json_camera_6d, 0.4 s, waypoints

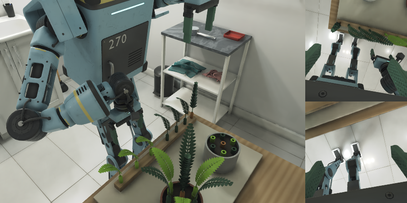R -92 117 899, 5 82 57, -72 43 -55, 109. L 136 -207 708, 0 79 62, -65 47 -60, 110. Base. Camera 730, 0 -79 -62
{"right": {"position": [-0.092, 0.117, 0.899], "rotation": [0.692, 0.382, -0.613, -0.720, 0.427, -0.547], "gripper": 0.109}, "left": {"position": [0.136, -0.207, 0.708], "rotation": [0.763, 0.399, -0.508, -0.646, 0.471, -0.601], "gripper": 0.110}, "base": [0.000, 0.000, 0.000]}

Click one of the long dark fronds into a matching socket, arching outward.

{"right": {"position": [-0.065, 0.111, 0.909], "rotation": [0.648, 0.216, -0.730, -0.739, 0.412, -0.534], "gripper": 0.040}, "left": {"position": [0.136, -0.207, 0.709], "rotation": [0.763, 0.399, -0.508, -0.646, 0.471, -0.601], "gripper": 0.110}, "base": [0.000, 0.000, 0.000]}
